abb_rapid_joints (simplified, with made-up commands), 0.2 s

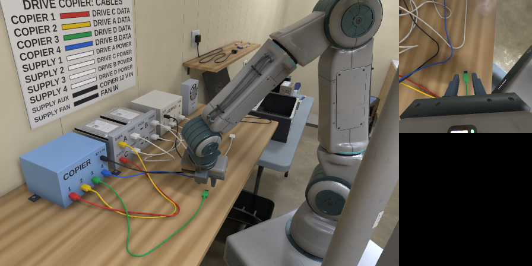R joints -31 7 32 135 -39 54 134, 294 212 57, 35 -33 -88, -68 -73 0, 30. Torso joints 579. Base. Camera -248 565 548, 76 -45 -47, -48 -88 6
MoveAbsJ [-30.9,7.0,31.8,135.3,-39.2,54.4,133.6], v10, fine, tool0;
g_MoveTo 29.8;
Set_torso [579.3];
Set_base [0.0,0.0,0.0];

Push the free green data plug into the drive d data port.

MoveAbsJ [-32.1,10.2,31.4,136.3,-42.3,52.7,138.1], v150, fine, tool0;
g_MoveTo 27.7;
